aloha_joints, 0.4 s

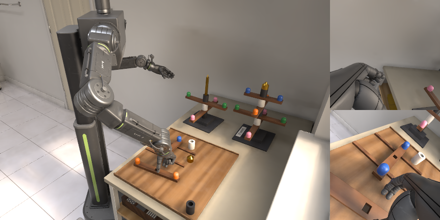R joints -8 73 -38 94 94 -36 -58, 288 -395 33, -22 -14 -97, 54 81 -24, 46, tips 12 10 104, 20 69 105, 5 68 105, -8 33 53, -18 34 47. L joints -40 14 13 134 21 -36 76, 370 258 200, 61 -61 -51, -63 -76 15, 81, tips 13 10 103, 18 -89 104, 3 -90 105, -11 -90 102, -24 -88 86. Torso joints 878. Base. Camera 257 -1151 742, 5 87 -49, 100 -6 -1
[-0.695, 0.251, 0.222, 2.340, 0.363, -0.620, 1.328, 1.00, 0.013, 0.010, 0.103, 0.018, -0.089, 0.104, 0.003, -0.090, 0.105, -0.011, -0.090, 0.102, -0.024, -0.088, 0.086, -0.138, 1.273, -0.655, 1.639, 1.638, -0.635, -1.008, 0.57, 0.012, 0.010, 0.104, 0.020, 0.069, 0.105, 0.005, 0.068, 0.105, -0.008, 0.033, 0.053, -0.018, 0.034, 0.047, 0.878, 0.000, 0.000, 0.000]

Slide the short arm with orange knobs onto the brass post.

[-0.695, 0.251, 0.222, 2.340, 0.363, -0.620, 1.328, 1.00, 0.013, 0.010, 0.103, 0.018, -0.089, 0.104, 0.003, -0.090, 0.105, -0.011, -0.090, 0.102, -0.024, -0.088, 0.086, -0.229, 1.230, -0.533, 1.548, 1.986, -0.670, -1.384, 0.59, 0.012, 0.009, 0.104, 0.019, 0.069, 0.105, 0.005, 0.068, 0.105, -0.008, 0.034, 0.056, -0.018, 0.033, 0.047, 0.878, 0.000, 0.000, 0.000]
